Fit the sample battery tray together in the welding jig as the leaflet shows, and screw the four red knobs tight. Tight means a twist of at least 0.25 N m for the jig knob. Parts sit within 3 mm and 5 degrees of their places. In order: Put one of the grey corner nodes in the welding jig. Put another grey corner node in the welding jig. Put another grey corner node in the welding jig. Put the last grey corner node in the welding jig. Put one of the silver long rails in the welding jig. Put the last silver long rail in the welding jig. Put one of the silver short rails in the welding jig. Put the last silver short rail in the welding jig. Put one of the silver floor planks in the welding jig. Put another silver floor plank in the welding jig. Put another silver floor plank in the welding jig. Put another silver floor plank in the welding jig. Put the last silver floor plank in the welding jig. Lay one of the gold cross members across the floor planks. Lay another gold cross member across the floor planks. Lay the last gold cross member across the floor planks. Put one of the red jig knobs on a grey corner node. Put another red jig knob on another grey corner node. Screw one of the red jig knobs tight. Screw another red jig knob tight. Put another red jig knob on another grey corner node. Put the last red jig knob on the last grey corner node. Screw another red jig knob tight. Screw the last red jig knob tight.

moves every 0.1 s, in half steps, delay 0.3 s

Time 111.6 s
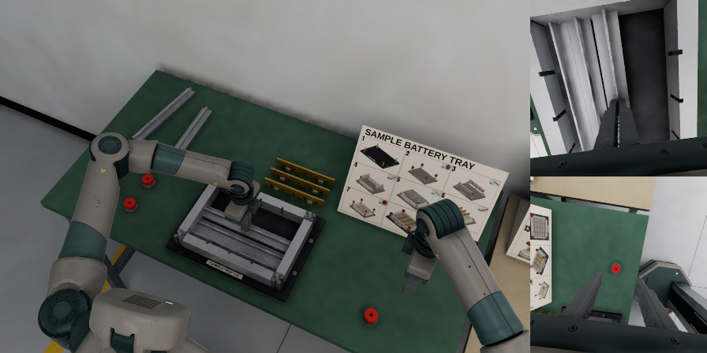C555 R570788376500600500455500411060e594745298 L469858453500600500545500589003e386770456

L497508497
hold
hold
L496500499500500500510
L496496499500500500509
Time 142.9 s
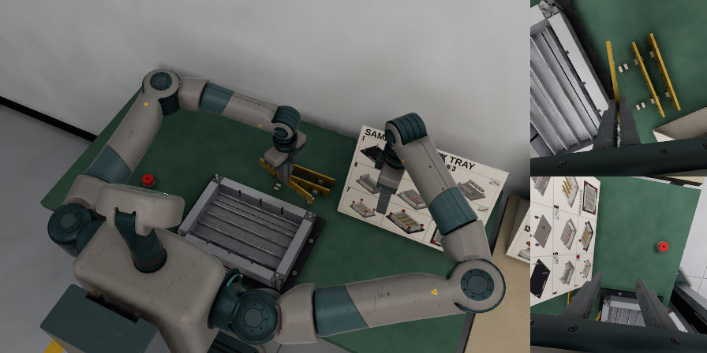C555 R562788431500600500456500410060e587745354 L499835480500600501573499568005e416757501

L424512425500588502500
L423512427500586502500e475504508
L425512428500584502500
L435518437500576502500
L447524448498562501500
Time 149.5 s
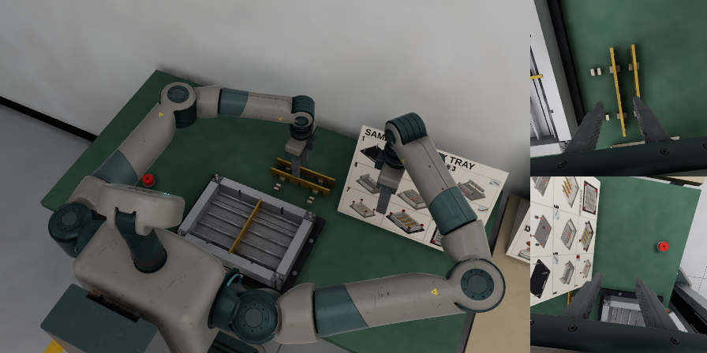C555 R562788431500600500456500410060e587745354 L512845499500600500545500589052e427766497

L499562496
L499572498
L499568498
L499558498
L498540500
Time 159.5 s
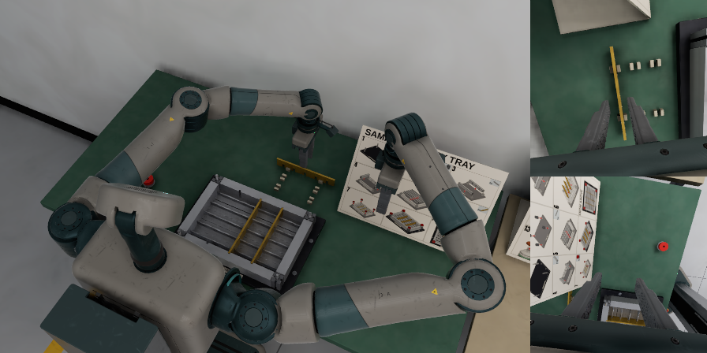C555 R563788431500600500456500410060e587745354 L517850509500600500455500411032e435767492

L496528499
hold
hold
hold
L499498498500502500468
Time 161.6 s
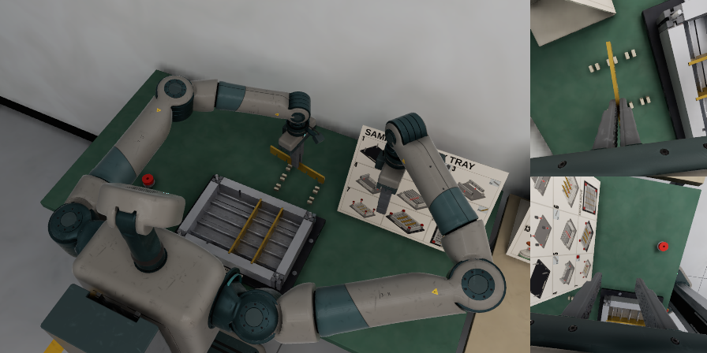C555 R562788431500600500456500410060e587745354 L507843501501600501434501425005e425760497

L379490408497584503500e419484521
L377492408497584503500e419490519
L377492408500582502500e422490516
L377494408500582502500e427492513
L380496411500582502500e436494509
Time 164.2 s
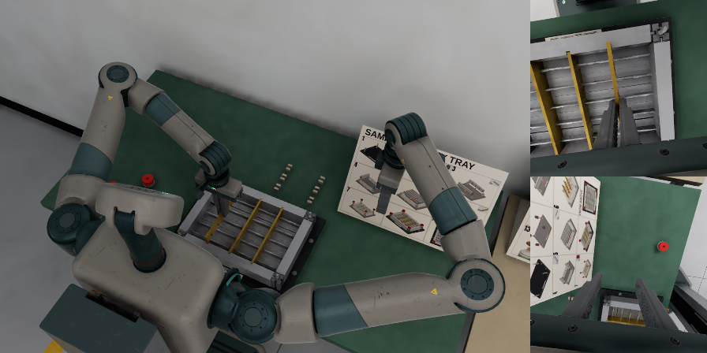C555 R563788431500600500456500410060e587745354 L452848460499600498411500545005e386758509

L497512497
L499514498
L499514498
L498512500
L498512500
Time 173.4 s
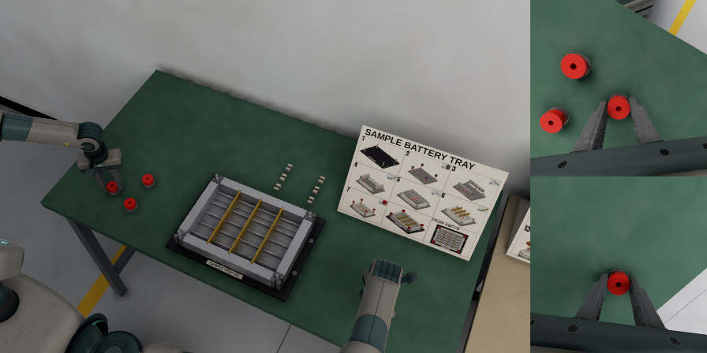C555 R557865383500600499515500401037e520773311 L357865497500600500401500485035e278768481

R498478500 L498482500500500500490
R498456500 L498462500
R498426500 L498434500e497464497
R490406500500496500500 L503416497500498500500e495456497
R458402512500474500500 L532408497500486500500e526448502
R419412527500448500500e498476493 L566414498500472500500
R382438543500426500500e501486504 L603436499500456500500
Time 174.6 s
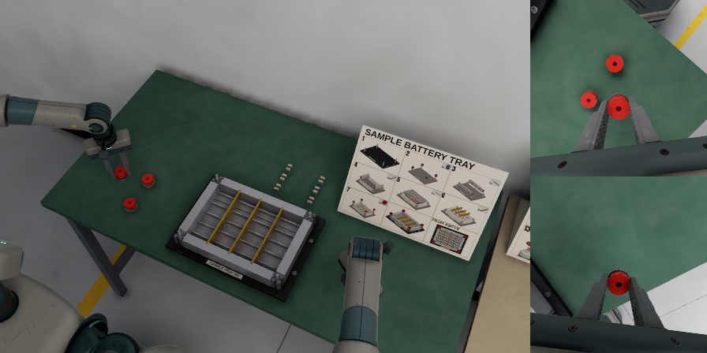C555 R541843390501600500549500413037e519768307 L371844497499600500407499464035e290756483

R353476552500408502500 L641480498502440499500
R358480551500410502500e504482577 L641482498502442499500
R375496545500422502500 L641482498502442499500
R399512535500438502500 L640482500500440498500
R436530519500462502500 L641482498502440499500
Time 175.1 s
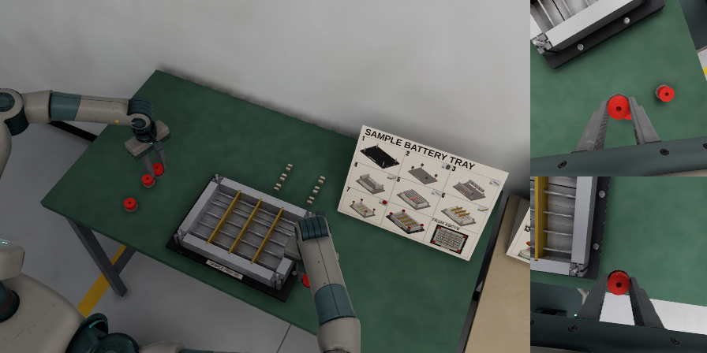C555 R511838401501600500593499462037e520766316 L402840496499600499431499427035e320755483

R467536508 L638486499502442499500
R489528501 L618500496502450499500
L591516498502462499500
L551532500502476499500
L520536501
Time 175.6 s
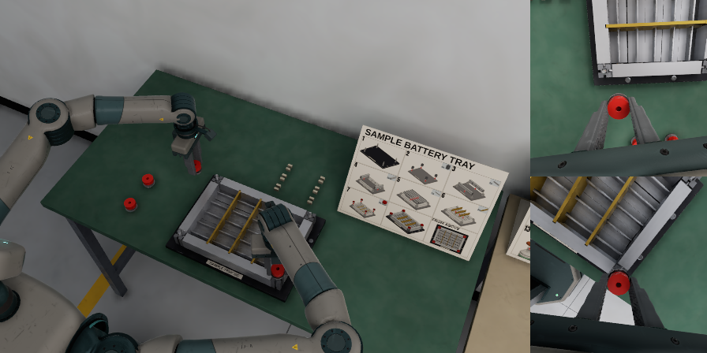C555 R493841408500600500600500503037e521765328 L432837496499600499469499405035e351757473

L501526502
R496498499
hold
hold
hold
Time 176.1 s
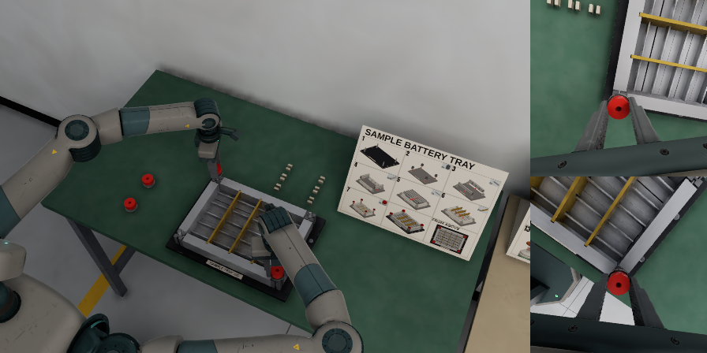C555 R493843408500600500600500503037e521766328 L445842496500600500487500401035e365763466

L496498499
hold
hold
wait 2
R498498500 L497500497
R498500500 L497502497
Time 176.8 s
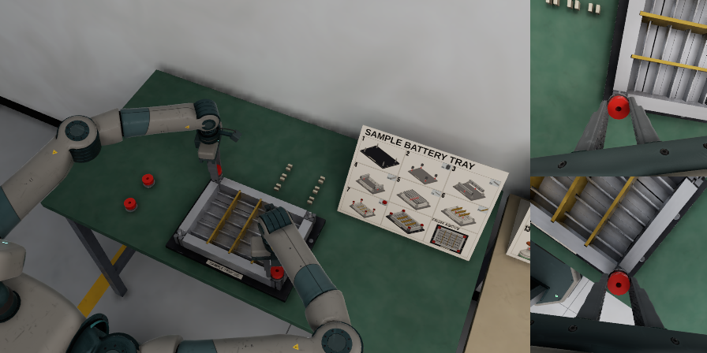C555 R493843408500600500600500503037e521766328 L445843496500600500486500401035e366763466

R498504500 L497506497
R498508500 L496508499
R498512500 L496512499
R498512500 L496512499
R498512500 L497512497
R498512500 L497512497
R497512497 L497512497
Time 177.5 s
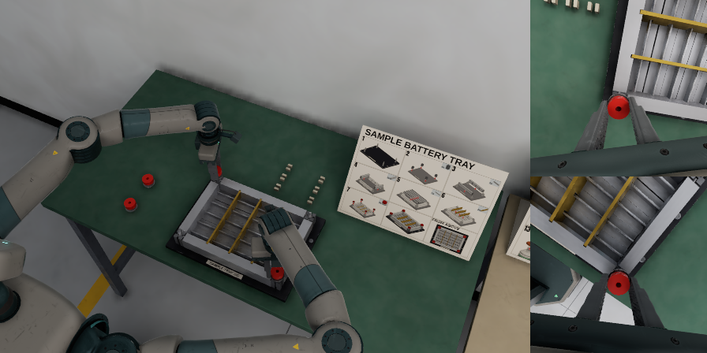C555 R493845408500600500600500503037e521767328 L445845496500600500486500401035e366764466

R497510497 L496512499
R497506497
hold
hold
R499500498500546500500 L497500497500548500500
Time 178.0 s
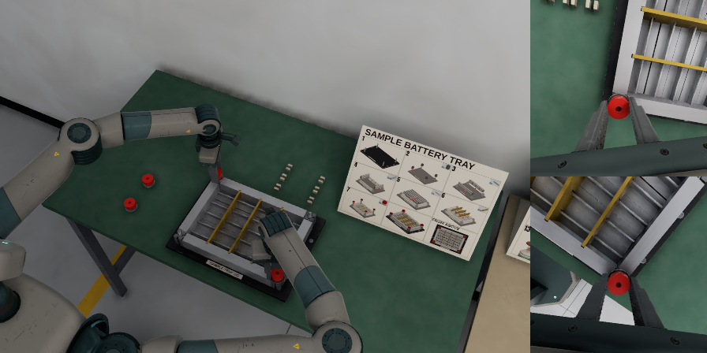C555 R493848408500600500600500503037e521768328 L445848496500600500486500401035e366766466

R499500498500594500500 L497500497500594500500
R498500500500632500500e501502504 L497500497500632500500
R498500500500642500500 L497500497500642500500
R498500500500644500500 L497500497500644498500
R498500500500644500500e499500504 L495500497500644498500e500512500
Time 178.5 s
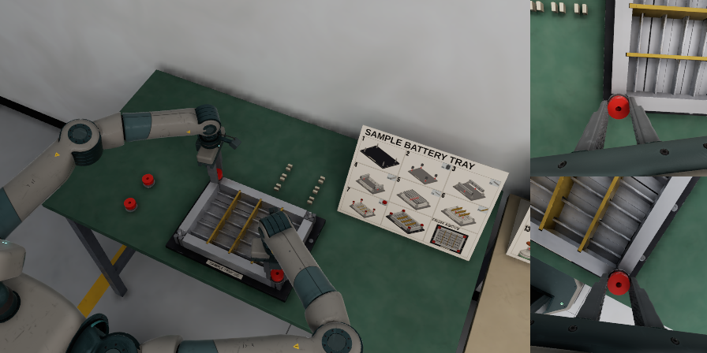C555 R493848408500600500598500482037e521768328 L445848496500600500465500406035e366767466

R498498500500644500500 L495498497500644500500
R498498500500644500500 L494498499500644500500
R498498500500644500500 L495498497500644500500
R499498498502644500500e500502500 L496498499500644500500
R499498498502644500500 L496498499500644500500
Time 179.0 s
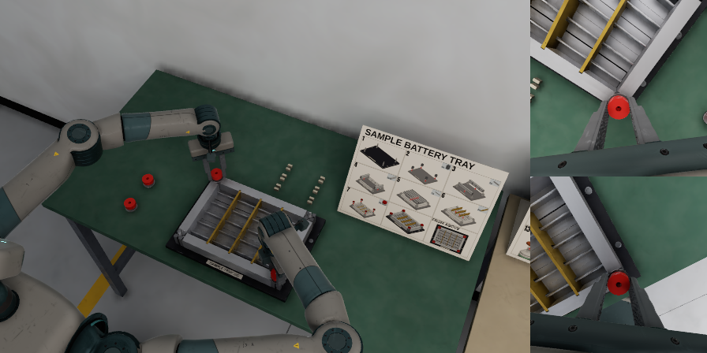C555 R493848408500600500534500406037e521768329 L445848496500600500401500483035e365768467

R499498498502644500500 L496498499500644500500
R498498500500644500500e499500504 L494498499500644500500
R498496500500644500500 L494496499500644500500
R498496500500644500500 L494496499500644500500
R499496498500644500500e500500502 L496496499500644500500e505508495
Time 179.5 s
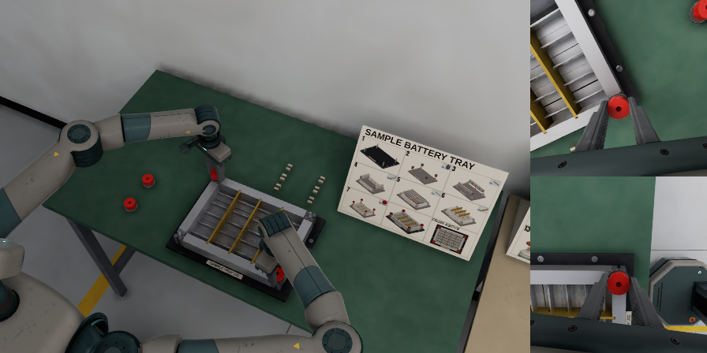C555 R493848408500600500434500425037e521769329 L445848496500600500437500578035e365769467

R499496498500644500500 L496496499500644500500
R499496498500644500500 L496496499500644500500
R499496498500644500500 L496496499500644500500
R499496498500644500500e500502502 L496496499500644500500
R499496498500644500500 L496496499500644500500
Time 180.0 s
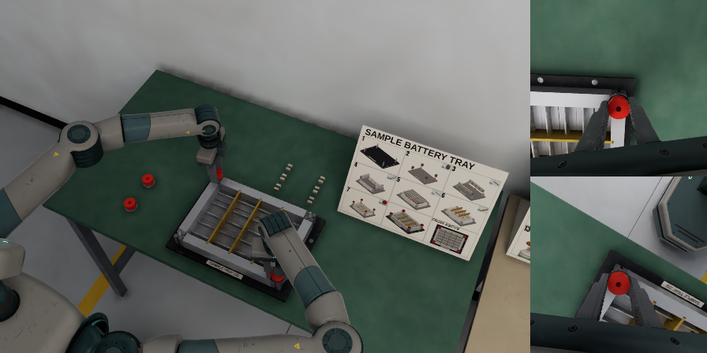C555 R493848408500600500402500520037e521769329 L445848496500600500537500593035e365770467

R499496498500644500500 L496496499500644500500
R499496498500644500500e500502502 L497496497500644500500
R499496498500644500500 L497496497500644500500
R499496498500644500500 L497496497500644500500
R499496498500636500500e501500504 L497496497500636500500
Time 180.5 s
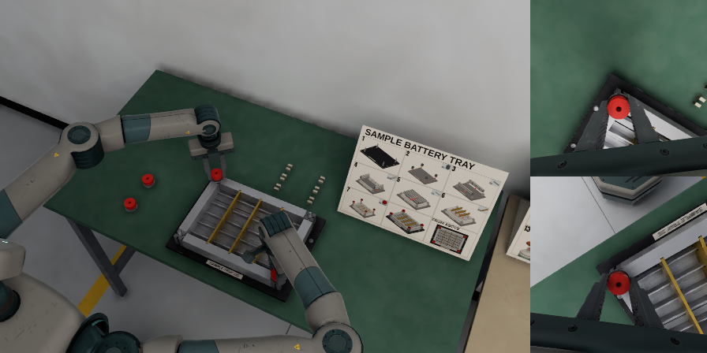C555 R493848408500600500470500595037e521770328 L445848496500600500599500513035e365771467

R499496498500596500500 L497496497500596500500
R499496498500552498500 L497496497500550500500
hold
hold
hold
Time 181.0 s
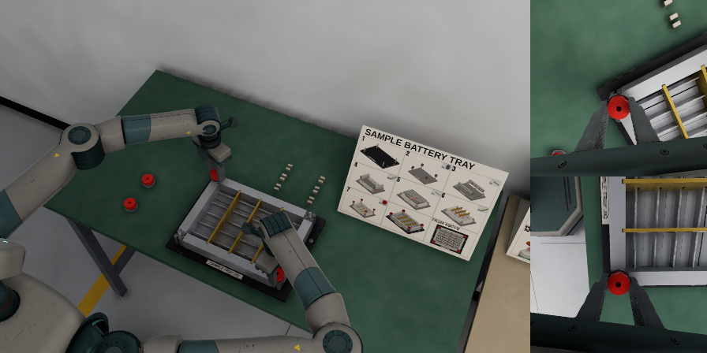C555 R493848408500600500563500577037e521770328 L445849496500600500565500424035e365772467

R499496498500452500510 L496496499500454498512
R499496498500404500500 L496496499500406498500
R496496499500368500500e501498506 L496496499500370500500e505502495
R496498501500358498500 L496498499500360500500
R498498501500356498500 L496500499500358500500
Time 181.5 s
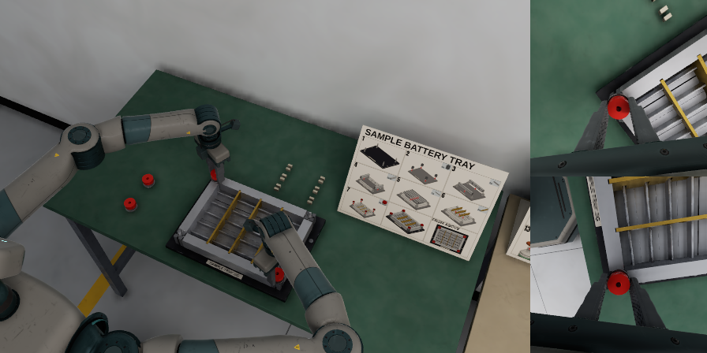C555 R493848408500600500566500575047e521770328 L445848496500600500563500422043e365772467

R498498501500356498500e501498506 L497498497500356500500
R498496500500356500500 L495498497500356500500
R496498499500358500500 L495498497500356498500
R497498497500358500500 L495500497500358498500
R496498499500358500500e499498504 L497498497499358498500e504504499
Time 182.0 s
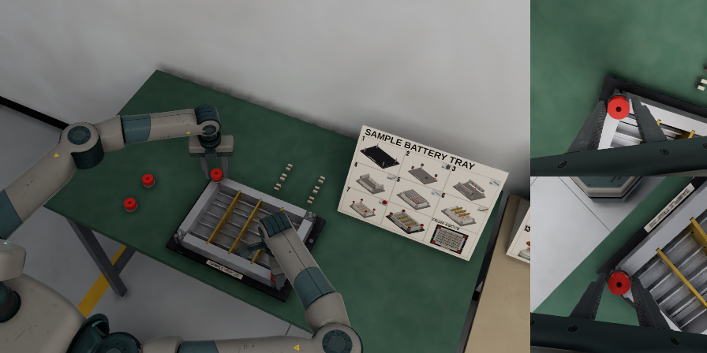C555 R493848408500600500471500596047e521770328 L445848496500600500599500511047e365771467

R498496500500356500500 L498496500499356498500
R498498500500356500500 L496496499498356500500
R498496500500356500500e499496506 L496496499500356500500
R496498499500358500500 L497498497500358500500
R496496499500358500500 L499498496500358500500
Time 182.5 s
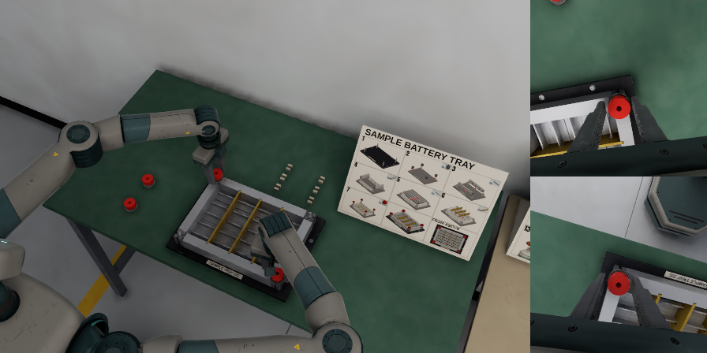C555 R493848408500600500402500522047e521769329 L445849496500600500539500592047e364770467

R497498497500356500500 L497498497500358500500
R499498498500356500500e499498504 L496498499500356500500
R499498498500356500500 L496498499500356500500
R498498500500358498500 L499498498500356500500
R496498499500364498500 L499496498500364500500
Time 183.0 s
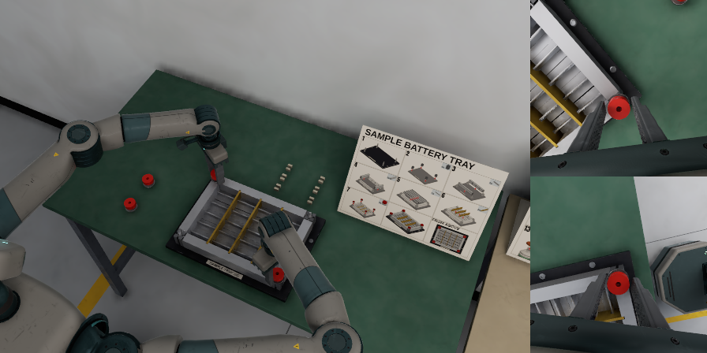C555 R492848408500600500433500426047e521769329 L445848496500600500439500579047e365769467

R496498499500398500500 L499498498500398500500
R498498500500446500483 L496498499500446500483
R498496500500522500500e498494508 L497498497500522500500
R499496498500586500500 L494498499502586500500
R499496498500628500500 L494498499502628500500
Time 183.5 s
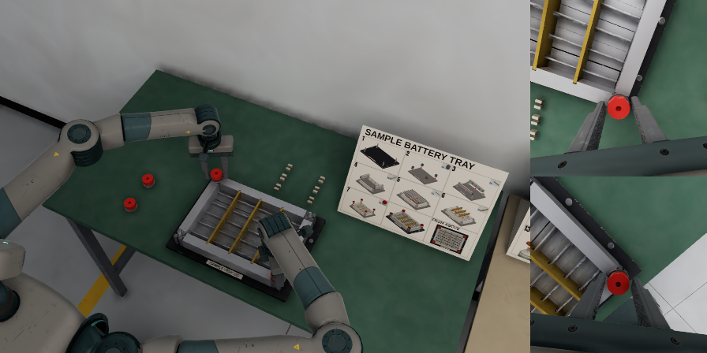C555 R492848408500600500526500403047e521769328 L445848496500600500400500491047e365768467

R499496498500642500493 L494498499500642500500
R499498498500646500500e501502504 L494498499500644500490
R499498498500646500500 L496498499500644500500
R499498498500646500500 L496498499500644500500
R499498498500646500500 L496498499500644500500
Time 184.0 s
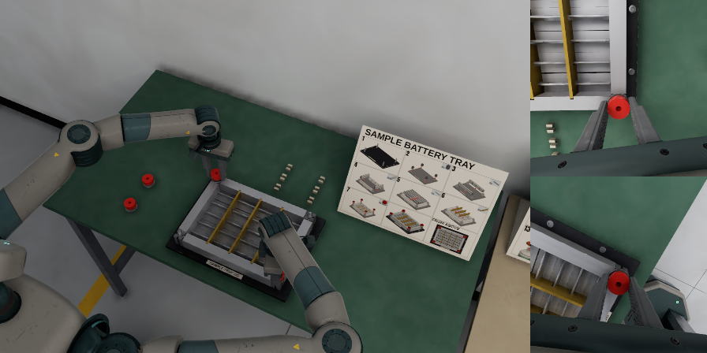C555 R492848408500600500475500403035e521769328 L445848496500600500410500543037e365769467

R499498498500646500500e499500506 L496498499500646500500e507510496
R499498498500646500500 L496498499500646500500
R499498498500646500500 L496498499500646500500
R499498498500646500500e499498504 L496498499500644500500
R499498498500646500500 L496498499500644500500
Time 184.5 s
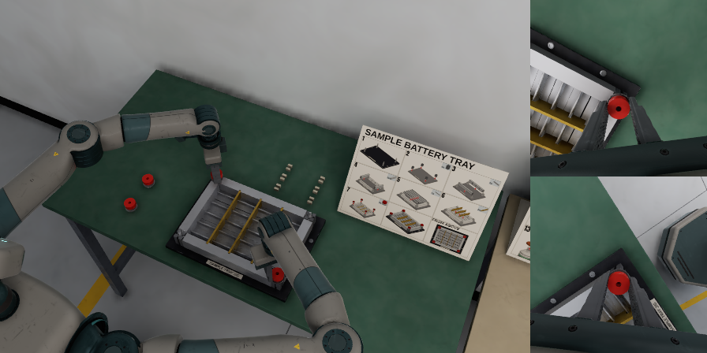C555 R493848408500600500403500475035e521769329 L445848496500600500493500600037e365770467

R499496498502646500500 L496498499502646500500
R497496497502646500500 L496498499502646500500
R497496497502646500500 L496498499500646500500
R497498497502644500500e500500500 L497498497500644500500
R497498497502644500500 L497498497500644500500
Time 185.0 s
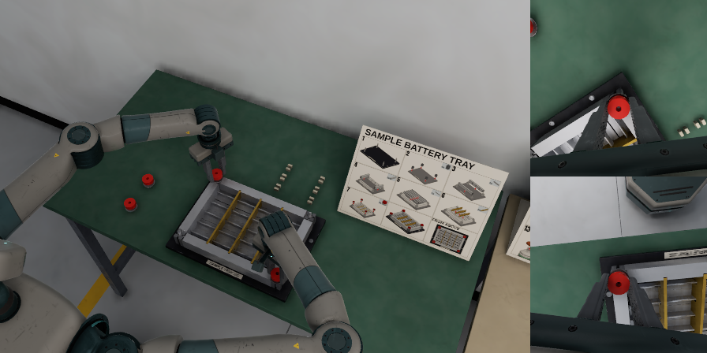C555 R493848408500600500432500574035e521769329 L445849496500600500584500554037e365771467

R497498497502644500500 L497498497500646500500
R497498497500638500500 L497498497500638500500
R497496497500598500500 L497498497500598500500
R497496497500552500500 L497498497500552498500
hold
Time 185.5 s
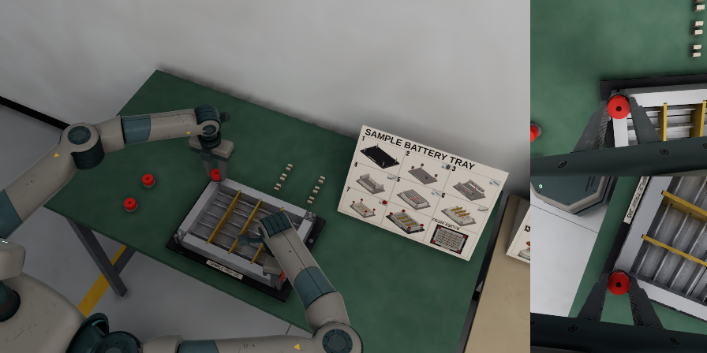C555 R493848408500600500532500595035e521769328 L445849496500600500588500452037e365772467

hold
L496498499500500500500
hold
hold
hold
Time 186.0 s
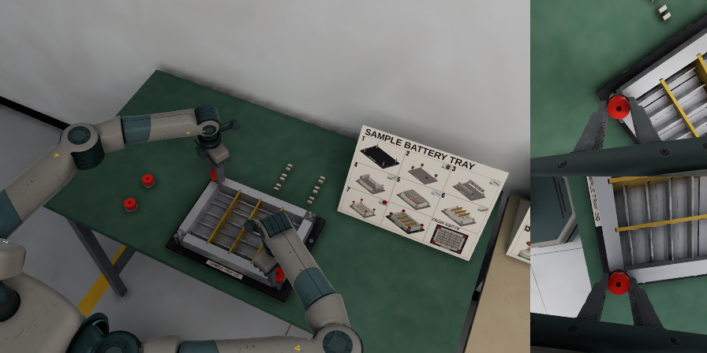C555 R493848408500600500569500572035e521770328 L445849496500600500559500419037e364772467

R498498500500500500500
hold
hold
hold
R498498500500500500500
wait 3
R498498500500492500512 L497498497500492500510
R498498500500454500500 L496498499500456500500
R496496499500410500500 L496498499500412500500
R496496499500376498500 L496496499500376498500
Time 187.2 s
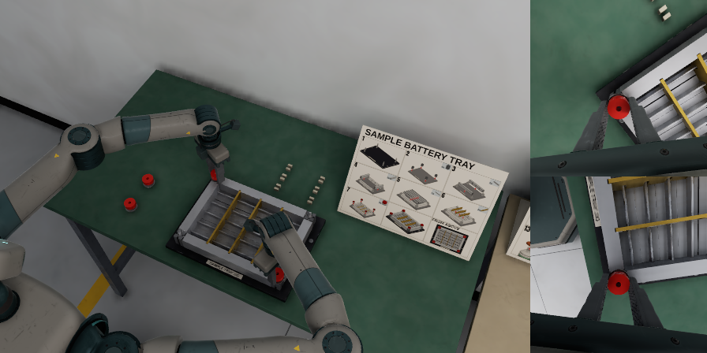C555 R493848408500600500569500572035e521770328 L445849496500600500559500419037e365772467

R497496497500362498500e501498504 L497496497500362498500
R497498497500358498500 L497496497500358498500
R498498500500358500500 L497498497500358500500
R498498500500358500500e501498504 L496498499500356500500
R498498500500358500500 L496498499498356500500
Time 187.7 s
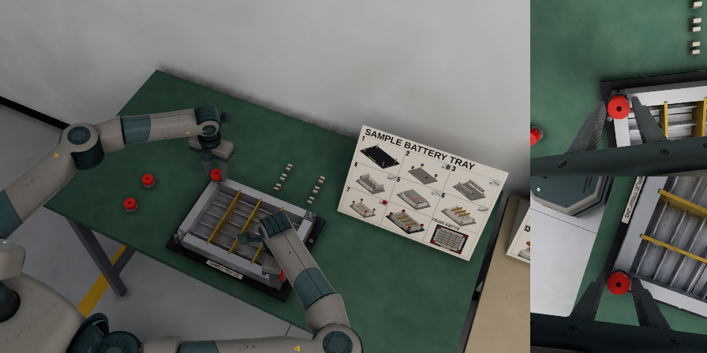C555 R493848408500600500515500599047e521771328 L445849496500600500595500468047e364772467

R496496499500356500500 L496498499500356498500
R496496501500356500500e501498506 L495498497500358498500
R496496501500356500500 L495498497500358500500
R498498500500358498500 L497498497498358500500
R498498500500358498500e499498504 L499498498498356500500e512504493
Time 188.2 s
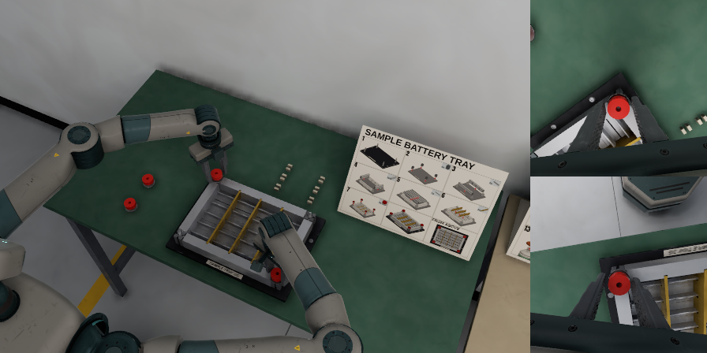C555 R493848408500600500422500562047e521770328 L445849496500600500574500567047e365771467

R499498498500356500500 L499498498500356498500
R496498499500356500500 L497496497500356500500
R497498497500356500500e499498504 L496496499500358500500
R497498497500358500500 L496498499500358500500
R499498498500358500500 L499498498500358500500
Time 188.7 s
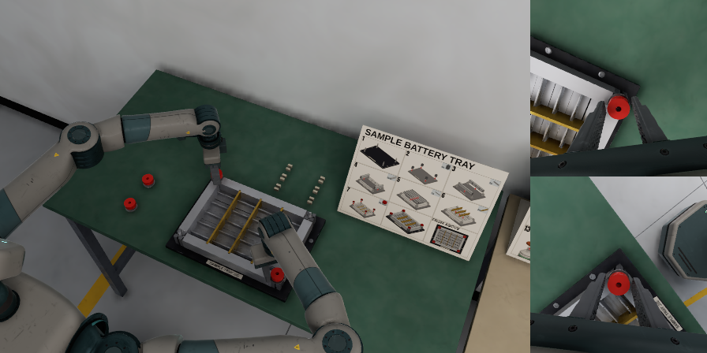C555 R493848408500600500407500462047e521770329 L445849496500600500479500598047e365770467

R497498497498358500500 L497500495500356500500
R498498500500362498500e501498506 L499498498500362500500e507502496
R496496499500394498500 L496496499500394500500
R498496500500440500482 L496496499500440500483
R496496499500514500500 L496496499502514500500
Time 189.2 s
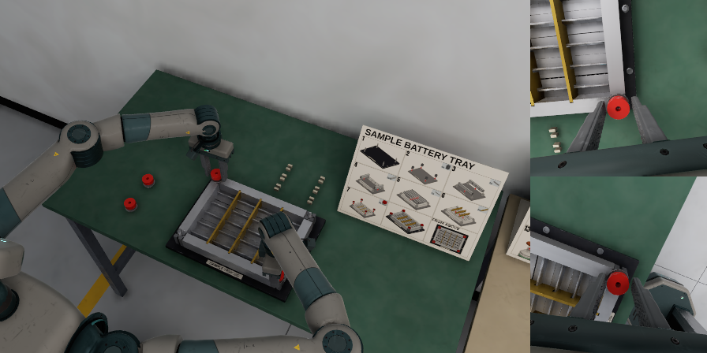C555 R493849408500600500487500401047e521770328 L445849496500600500405500530047e365769467

R498498500500578500500 L497498497502580500500
R498498500500624500500 L494498499502624500500
R498498500500642500491e501500506 L494498499500642500500e505508497
R499498498500646500500 L494498499500644500492
R499498498500644500500 L494498499500646500500
